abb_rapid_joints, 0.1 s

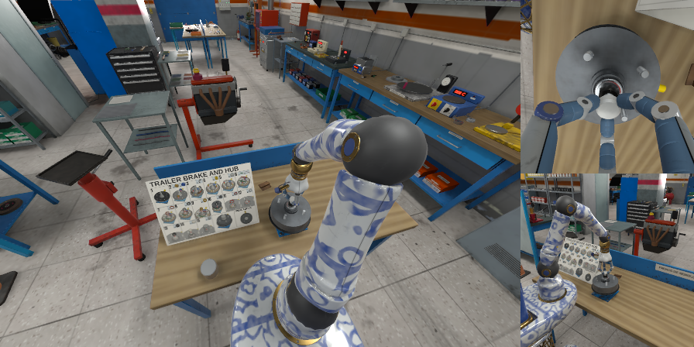R joints 48 17 32 122 -13 44 7, 409 -120 1005, 1 0 -100, 97 -25 1, 24, tips 0 -18 146, 18 11 146, -17 10 146. Torso joints 590. Base. Head -15 46. Camera 18 130 1616, 67 -18 -72, -26 -97 0
MoveAbsJ [47.5,16.7,32.2,122.3,-12.9,43.8,7.5], vmax, fine, tool0;
g_MoveTo 23.8;
Set_thumb [0.0,-18.4,146.1];
Set_index [18.2,10.8,146.2];
Set_middle [-17.3,10.3,146.2];
Set_torso [590.0];
Set_base [0.0,0.0,0.0];
Set_head [-14.9,45.8];

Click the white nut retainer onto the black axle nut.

MoveAbsJ [47.2,17.2,31.9,122.8,-13.5,42.6,7.9], vmax, fine, tool0;
g_MoveTo 9.1;
Set_thumb [0.0,-6.1,140.6];
Set_index [1.2,1.7,138.2];
Set_middle [-1.3,1.3,137.2];
Set_base [-0.1,-0.1,0.0];
